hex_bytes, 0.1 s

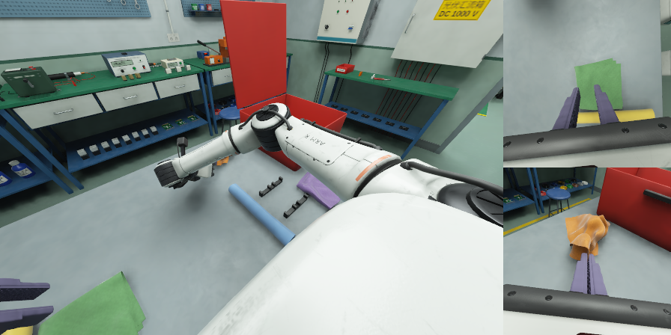R -160 452 535, 23 53 82, 96 -2 -26, 2. L -341 337 53, 4 98 22, 68 13 -72, 30. Base. Head -42 42. Camera 1307, 0 67 74, 100 0 0

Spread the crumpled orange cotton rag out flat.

85280C7B381679D7D7FFA800800800800800800C40800800800800800
